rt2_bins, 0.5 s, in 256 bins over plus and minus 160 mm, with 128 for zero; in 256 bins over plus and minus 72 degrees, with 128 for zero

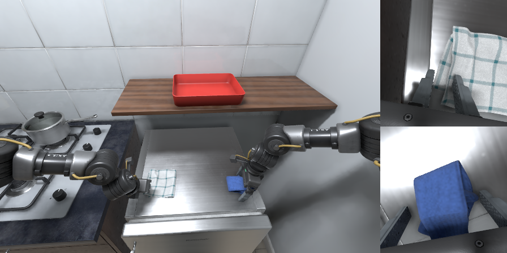R 508 -248 864, 5 20 -98, 98 -22 0, 110. L 533 163 867, 48 -15 -86, -17 -98 7, 30. Base. Head -4 39. Camera 134 -4 1504, 78 -6 -63, -7 -100 0

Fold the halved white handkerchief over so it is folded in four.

0 128 128 128 128 128 128 0 127 122 128 128 127 127 212 128 128 128 128 128
